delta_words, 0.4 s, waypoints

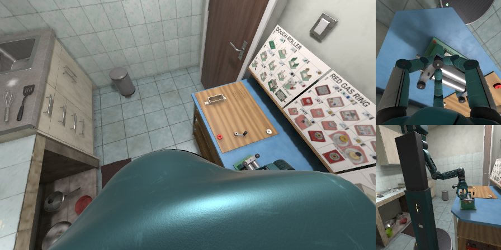R 396 775 36, 0 100 1, -51 -1 86, 25, tips 0 -21 151, 17 10 151, -19 11 152. Base. Camera 892, 0 88 47, 100 0 0

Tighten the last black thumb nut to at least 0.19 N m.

R near 2 ccw 52 tipright 1 close 1t500501499i499500500m500500500 B500500500
